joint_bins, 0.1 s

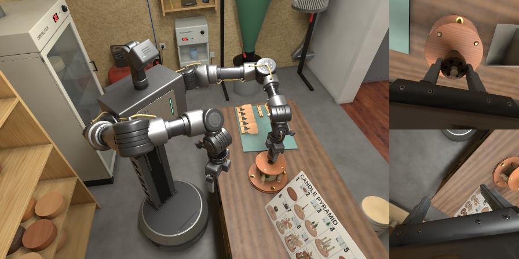R joints 124 4 -110 89 -73 34 160, 520 -44 421, 0 0 -100, -26 97 0, 110. L joints 100 41 -118 91 -69 7 9, 552 353 203, 0 0 -100, 76 -65 0, 51. Torso joints 836. Base. Camera 867 -446 1219, -53 47 -71, 72 69 -8

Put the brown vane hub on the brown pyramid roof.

128 128 128 128 128 128 128 255 127 128 128 128 129 127 128 95 128 128 128 128
